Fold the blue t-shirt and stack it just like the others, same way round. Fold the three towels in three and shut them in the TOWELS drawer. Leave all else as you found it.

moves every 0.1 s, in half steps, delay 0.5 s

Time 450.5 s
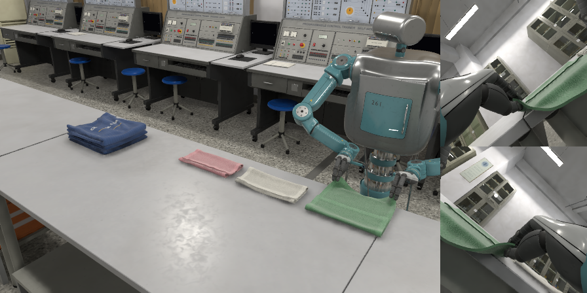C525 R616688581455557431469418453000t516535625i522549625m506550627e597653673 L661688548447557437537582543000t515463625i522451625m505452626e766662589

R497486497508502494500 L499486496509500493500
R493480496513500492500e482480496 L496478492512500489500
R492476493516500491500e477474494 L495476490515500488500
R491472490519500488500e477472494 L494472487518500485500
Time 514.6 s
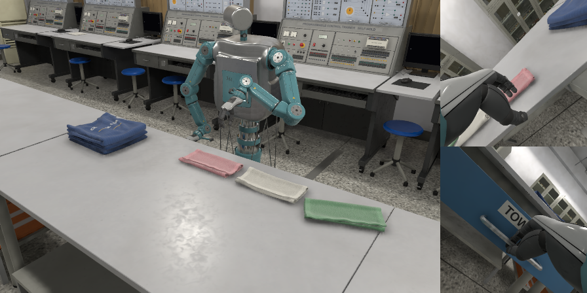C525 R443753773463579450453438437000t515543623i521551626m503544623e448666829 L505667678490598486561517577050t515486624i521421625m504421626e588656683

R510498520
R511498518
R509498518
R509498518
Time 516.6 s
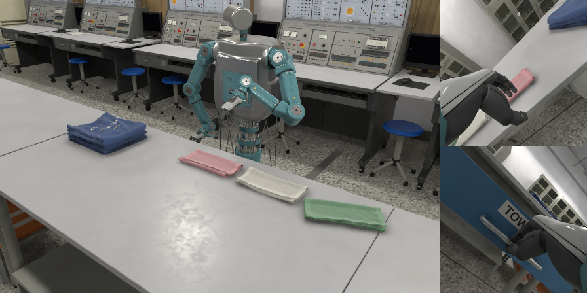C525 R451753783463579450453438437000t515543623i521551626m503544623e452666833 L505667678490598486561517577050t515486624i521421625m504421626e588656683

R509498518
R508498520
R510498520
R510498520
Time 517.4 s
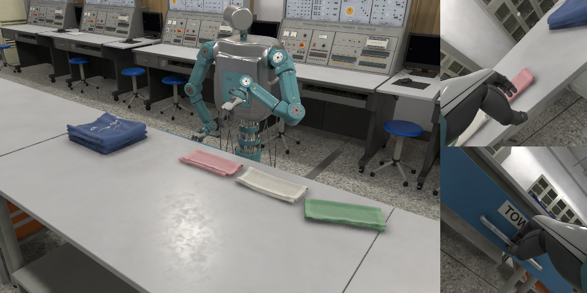C525 R454753787463579450453438437000t515544623i521551626m503544623e454667835 L505667678490598486561517577050t515486624i521421625m504421626e588656683

R508498520
R508498520
R509498518
R509498518
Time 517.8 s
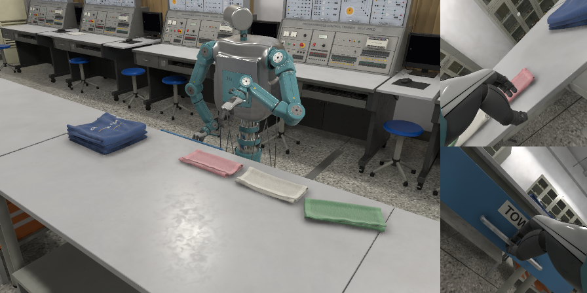C525 R455753789463579450453438437000t515543623i521551626m503544623e455667836 L505667678490598486561517577050t515486624i521421625m504421626e588656683

R508498520
R510498520
R510498520
R508498520
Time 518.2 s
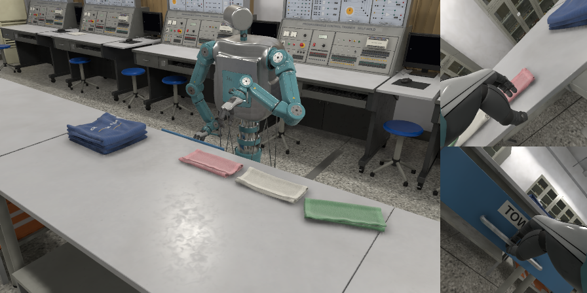C525 R457753791463579450453438437000t515544623i521551626m503544623e456667837 L505667678490598486561517577050t515486624i521421625m504421626e588656683

R509498518
R509498518
R508498520
R508498520
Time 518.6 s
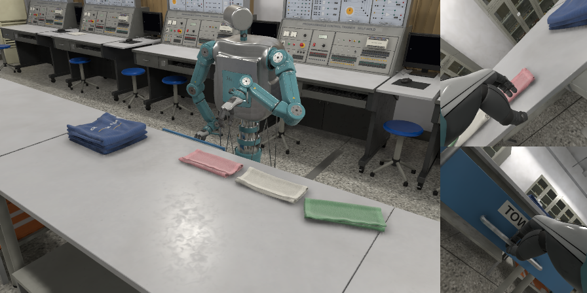C525 R458753793463579450453438437000t515544623i521551626m503544623e457667837 L505667678490598486561517577050t515486624i521421625m504421626e588656683

R508498520
R509498518
R506498515
hold
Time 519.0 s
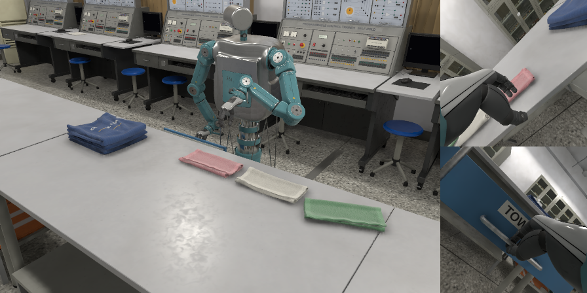C525 R460753795463579450453438437000t515544623i521551626m503544623e458667838 L505667678490598486561517577050t515486624i521421625m504421626e588656683

hold
Rt503523489i498481491m502495497
Rt501508497i499493498m501498499
R500498506t500499500i500501500m500501500
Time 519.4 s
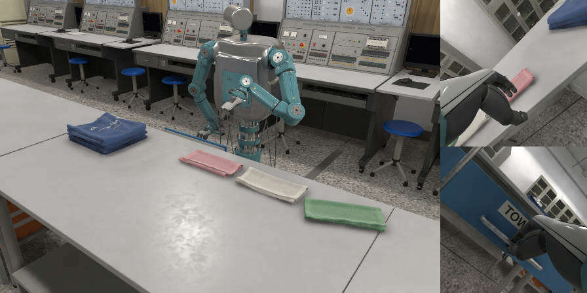C525 R461753797463579450453438437000t515544623i521551626m503544623e459667839 L505667678490598486561517577050t515486624i521421625m504421626e588656683

Rt499499500
Rt499498500i500502500m499502500
Ri500500499m499503499
Rt499494500i500505499m498509501
Rt499486500i500512498m499516501
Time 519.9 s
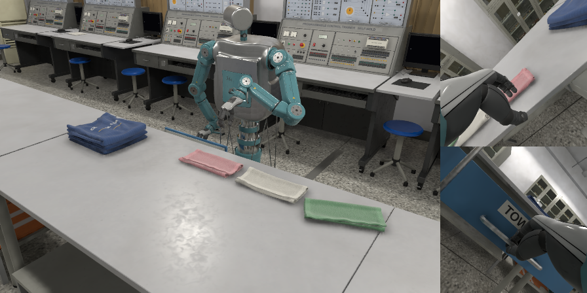C525 R461753797463579450453438437000t516543623i521554627m505545623e459667839 L505667678490598486561517577050t515486624i521421625m504421626e588656683

Rt499481500i500518496m500526501
Rt500485501i500515498m501517501
Rt500493501i500507500m502510501
hold
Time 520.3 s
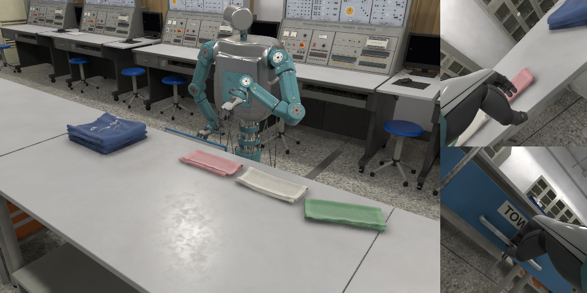C525 R461753797463579451453438437000t515539624i521556627m503549623e459667839 L505667678490598486561517577050t515486624i521421625m504421626e588656683

Ri500499501
Rm501504502
hold
Rm501505501
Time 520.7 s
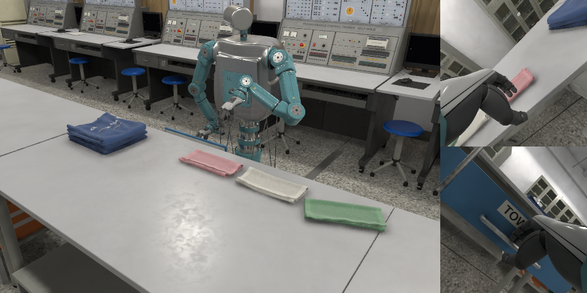C525 R461753798463579451453438437034t515522625i521572625m504569624e459667839 L505667678490598486561517577050t515486624i521421625m504421626e588656683

R499498497t500498500i500502500m501507501 Lt500502500i500498500m500498500
R505492504t500493499i500507500m501514500 Lt500505500i500495500m500495500
R511482512t500488500i500512500m500519500
R512476519t500489500m500520499e486490510
R512474519m500515499
R510474514m499501500
R509470511i500501500m499494501
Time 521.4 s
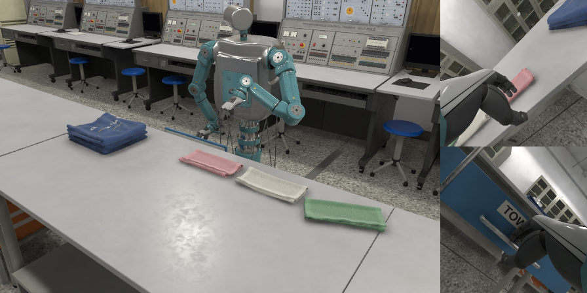C525 R462752798463579450453438437039t515520625i521574625m505573625e459667840 L505667678490598486561517577053t515487624i521419625m504419626e588656683

R506464506m499492501
R501460503501500498500m500495500
R498454499
R499446497 L498500499
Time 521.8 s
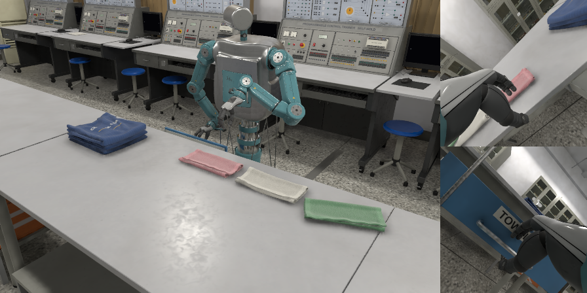C525 R464747802463579451453438437064t515509625i521583625m505593625e456664842 L505667678490598486561517577059t515490624i521416625m504416626e588656683

R499442496500500500500
R499442496
R498444493500500500500 L501500498
R496450488
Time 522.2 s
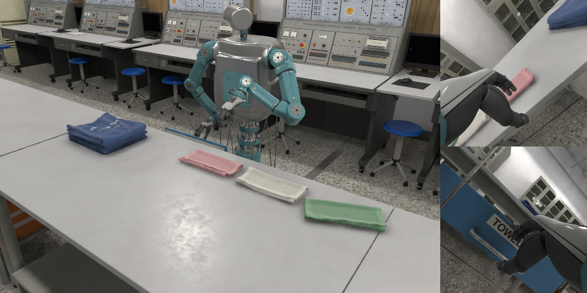C525 R465738803464579451452439437060t515509625i521584625m504585625e450659846 L505667678490598486561517577059t515490624i521416625m504416626e588656683

R488456473500498500500 L499500497
R480460455
R472464435501498498500e463478485 L499500497
R465466422e463480479 L499500497
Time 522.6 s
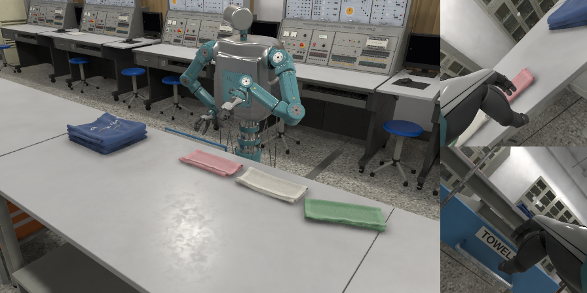C525 R465725801464580452452440436060t515509625i521584625m504585625e444652850 L505667677490598486561517577059t515490624i521416625m504416626e588656683

R462464413 L497500497
R462462409500498500500 L497500497499500502500
R465462412 L497500497497500501500
R471460414501498498500 L498502495497502503500
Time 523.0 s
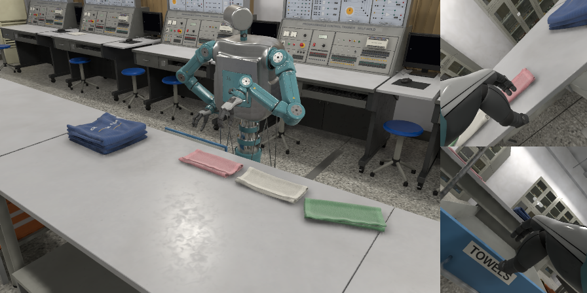C525 R460716791465581452452441435060t515509625i521584625m504585625e437647849 L505667677490598486561517577059t515490624i521416625m504416626e588656683

R472460414503496499500 L496502494497502503500
R473458412e478496467 L494502494497502503500
R476458411500498500500e480502461 L490500492497502503500
R478458410500498500500e482506460 L489502490494500504500
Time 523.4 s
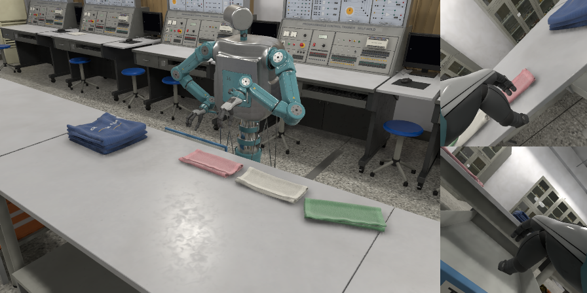C525 R452708772466581452452441434060t515509625i521584625m504585625e431643845 L504667676489598485561519577059t515490624i521416625m504416626e588656683

R480456411500496500500e485506459 L489502488494500504500
R482452411e484504454 L487502489497502503500
R484444416e485504451 L486502487497502503500
R489438420500498500500 L486502487496502505500
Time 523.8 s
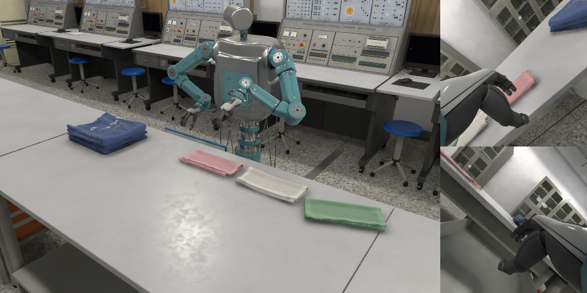C525 R447701755467582453453442433060t515509625i521584625m504585625e426642838 L502667675486598483562522576059t515490624i521416625m504416626e589656683

R491438421 L484504486494502504500
R493442423 L482504483494502506500
R489452427498498499500 L477504481491502507500
R487464428e490498442 L474504478490500509500
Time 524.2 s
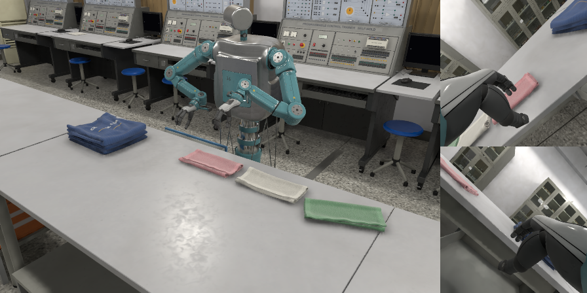C525 R443689734468582452455443432060t515509625i521584625m504585625e423644829 L499667672483597480562526574059t515490624i521416625m504416626e588656683

R484476431 L471506475490502509500
R481486432 L469506472490502509500
R480492436 L466506471490502509500
R480492440500500500500 L464506471491502507500
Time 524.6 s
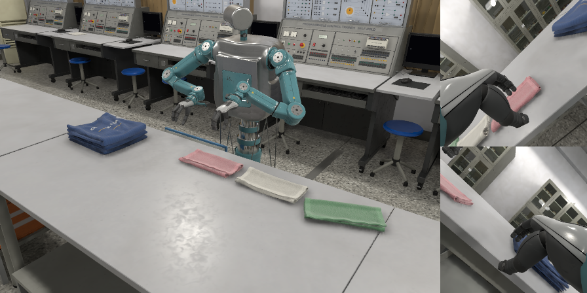C525 R441678720469582452455443431060t515509625i521584625m504585625e421645817 L495668668479595476562532572059t515490624i521416625m504416626e588656684

R480494442e500494458 L464506471491502507500
R479494444e500492458 L466506471491502507500
R482496449e502494463 L465506473494502506500
R482496454 L467506474494502506500
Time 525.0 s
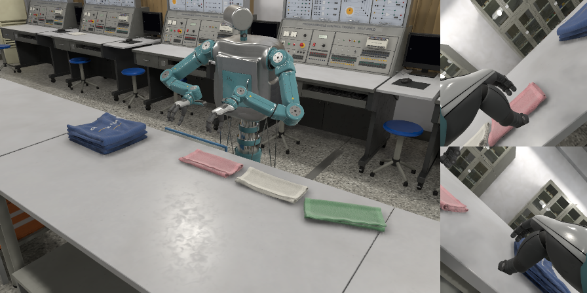C525 R437674704469582452455443431060t515509625i521584625m504585625e420645806 L487669662472591469560542569059t515490624i521416625m504416626e586657684

R481496456 L469506474494500506500
R483498458 L471506475494500506500e480496495
R483498463 L471504475494502504500e481494493
R485498463 L472504478494502504500e482498498
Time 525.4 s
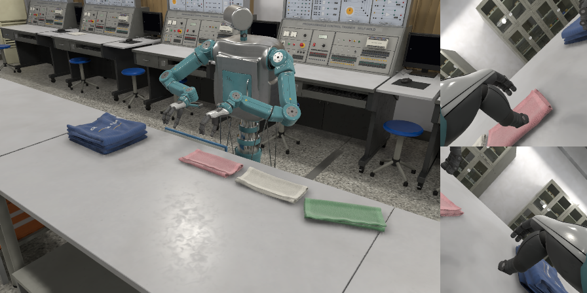C525 R433674694469582452455443431060t515509625i521584625m504585625e421644797 L480670656468588465559547566059t515490624i521416625m504416626e582658684

R484500467 L474504478496500505500
R486498468 L476504479496500505500
R485498469 L475504481496502505500
R486500472 L477504481497502503500
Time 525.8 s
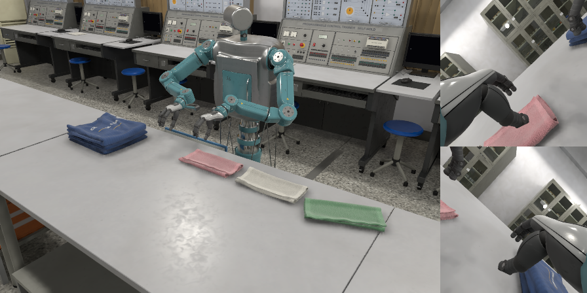C525 R429673685469582452455443431060t515509625i521584625m504585625e422643790 L474672651465585461557552563059t515490624i521416625m504416626e577657683

R491500484 L485502488497500501500
R498500495 L495500496
hold
hold
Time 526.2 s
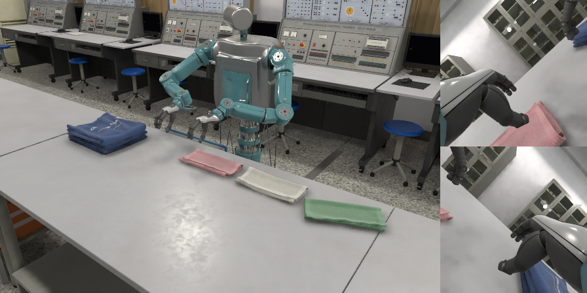C525 R426673678469582452455443431060t515509625i521584625m504585625e423642785 L468672646462583459556556561059t515490624i521416625m504416626e573657684

hold
hold
B500504500
B499514500
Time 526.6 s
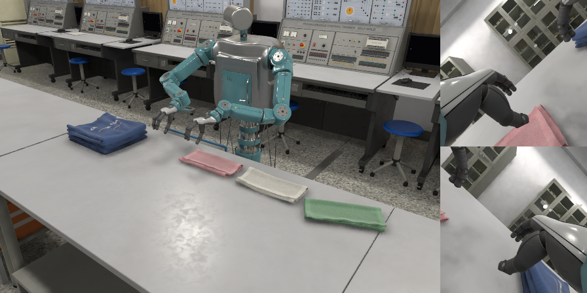C525 R425673675469582452455443431060t515509625i521584625m504585625e423642784 L466673645461582458556557560059t515490624i521416625m504416626e571657684

B498527501
B497540502
B497550502
B497556502
B496558502
